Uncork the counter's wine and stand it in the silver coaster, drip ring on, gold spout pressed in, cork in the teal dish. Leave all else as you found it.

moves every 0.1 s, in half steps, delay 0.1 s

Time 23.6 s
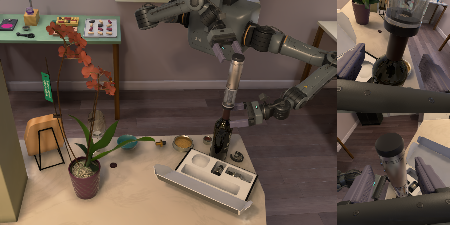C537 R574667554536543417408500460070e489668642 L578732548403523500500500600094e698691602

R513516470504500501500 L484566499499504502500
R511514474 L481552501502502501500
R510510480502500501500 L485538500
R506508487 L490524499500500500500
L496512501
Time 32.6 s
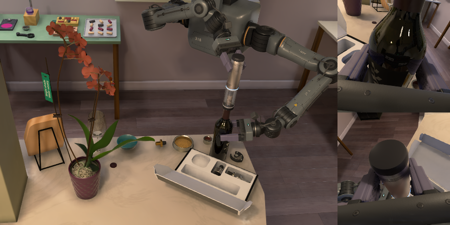C537 R578672545536546419408501460049e495668639 L574751548402521506506500600075e689692591

hold
hold
R500486500
R500472500
R500458500
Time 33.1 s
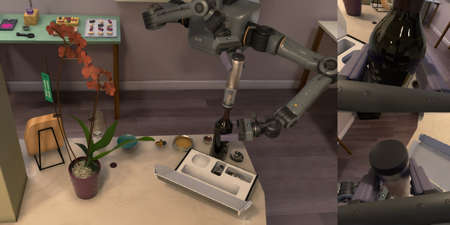C537 R578670545535547419408500460049e496667639 L574751548402521506506500600075e689692591

R500454500
R502454501
R500460500
R487472501
R470486502498502499500
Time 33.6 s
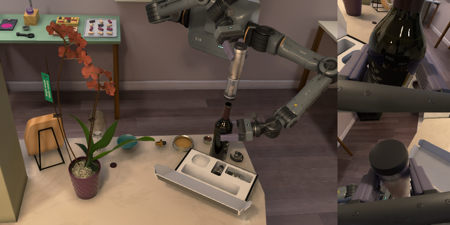C537 R577659545535547419408500460049e499659640 L574751548402520506506500600075e689692591

R446498506498504499500
R427508507500504500500
R413520507500504500500 L498498499
R408532509500506500500 L498496499
R408544509500506500500 L498490499
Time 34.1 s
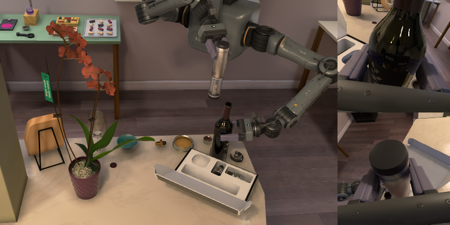C537 R559661547532546417407500463049e488662644 L574751548402521506506500600075e689692591

R410552508500504500500 L499478498
R413556507500504500500 L499462498
R415556507500506500500e443558532 L497450497
R415558507e447556535 L485452502
R413558507500504500500 L471464508
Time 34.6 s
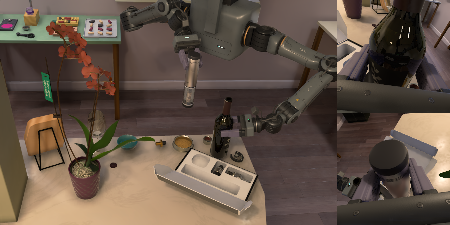C537 R535676550528546416405500468049e469676652 L573744548403522506506500600075e691691593

R411558506500506500500 L451478517
R413556507500506500500 L437488524
R413556507500504500500 L427494529499502502500
R410558508500504500500 L423496530
R412558508498504499500 L421494530e452498457
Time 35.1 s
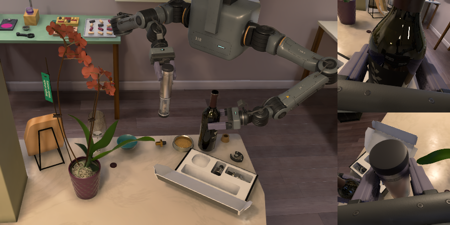C537 R511693552524547415404500472049e456690665 L557741555402521506506501600075e686691588

R415558507498506499500 L423494530e447496458
R413556507500506500500 L428494527
R415556507500504500500 L435498525
R421558507500504500500 L449500519500502500500
R432560506500504500500 L466502511
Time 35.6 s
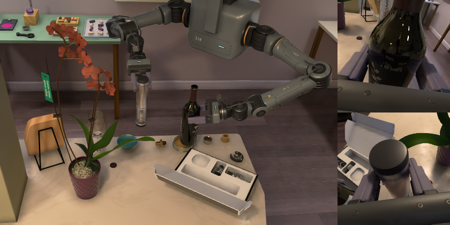C537 R489708555521546414403500476049e449700680 L539741562402521506506501600075e673691577

R445560503 L485500502
R460560503500502500500
R470560502
R477558500
R484548499 L499494498501500504500
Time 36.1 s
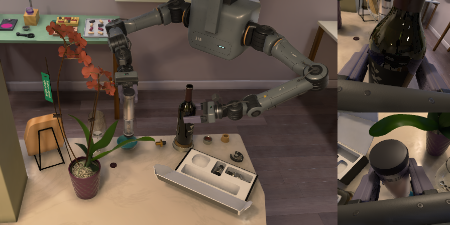C537 R475727556519547414402500479049e447708688 L535742564403522507507500600075e669692575

R485536500
R490518499 L501496498499500502500
hold
hold
L499494498
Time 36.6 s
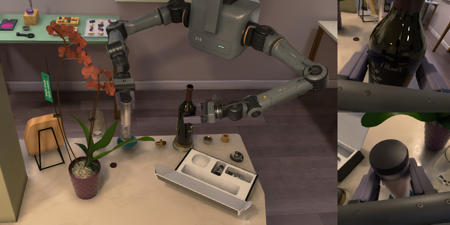C537 R473734556519547414402500479049e447711690 L535742564402521507507500600075e669692575

R501498498
hold
L499494498
R499496496 L497492495
hold
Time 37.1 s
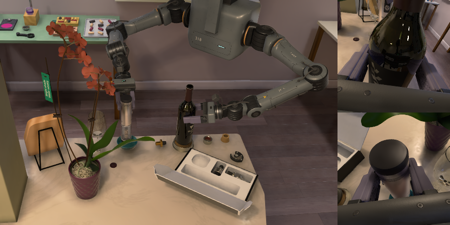C537 R473734556519547414402500479049e447711690 L534742564402521507507500600075e668692575

hold
hold
L501496498
R499502498 L501500498
R499506498 L501502498
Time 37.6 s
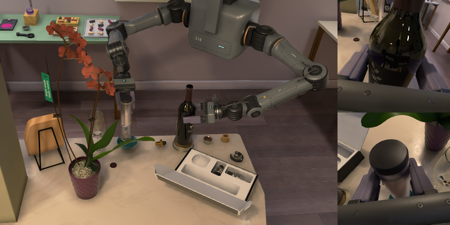C537 R473733556519547414402500479049e447711689 L534742564402521507507500600075e668692575

R501510498 L500504500
R500508500 L499504498
R498508499 L499506498
R499508498 L499504498
R499510498 L501504498
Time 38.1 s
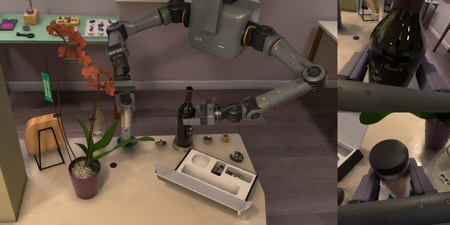C537 R473736556519547414402500479049e448712690 L534745564402521507507500600075e668693574

R501508498 L501504498
R499508498 L501504498
R499508498 L499504498
R498508499 L499504498
R500508500 L501504498
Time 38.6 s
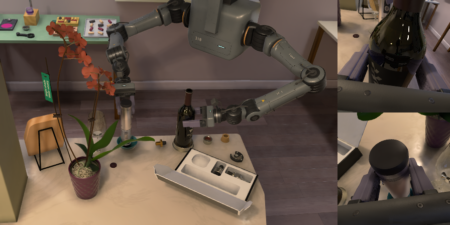C537 R473739556519547414402500479049e448714690 L534748564402521507507500600075e667695574

R499508498 L501504498
R499506498 L499504498
L499500498
hold
hold
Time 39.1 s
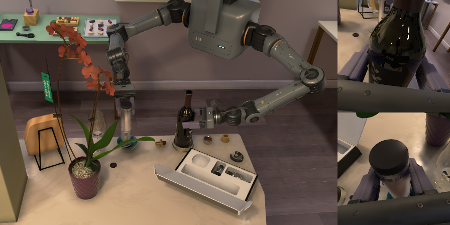C537 R473741556519546414402500479049e448715690 L534749564402520507507500600075e666696574

L500496500
hold
hold
L501496498
hold
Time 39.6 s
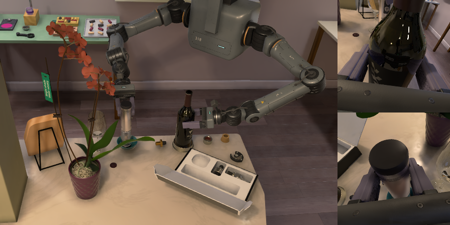C537 R473741556519546413402500479049e448715690 L534749564402521507507500600075e666696574

hold
hold
hold
R501502498500500500517 L500500500500500500519
hold
